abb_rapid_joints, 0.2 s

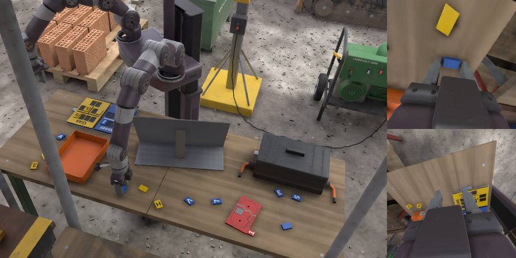R joints 3 41 19 74 0 46 56, 540 -210 194, -1 0 -100, -85 -53 1, 50. L joints 30 62 26 63 1 30 102, 463 422 18, 0 -1 -100, 74 68 0, 50. Torso joints 840. Base. Camera 832 1311 1270, -46 -56 -69, -80 60 5
T_ROB_R: MoveAbsJ [2.5,41.5,18.7,73.7,-0.2,46.4,55.6], vmax, fine, tool0;
T_ROB_R: g_MoveTo 49.7;
T_ROB_L: MoveAbsJ [30.2,61.9,25.6,62.9,0.5,29.8,101.8], vmax, fine, tool0;
T_ROB_L: g_MoveTo 49.8;
Set_torso [840.1];
Set_base [0.0,0.0,0.0];

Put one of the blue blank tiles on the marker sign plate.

T_ROB_L: MoveAbsJ [30.2,61.9,25.5,62.8,0.6,29.9,101.8], vmax, fine, tool0;
T_ROB_L: g_MoveTo 20.4;
Set_base [0.0,-0.1,0.0];
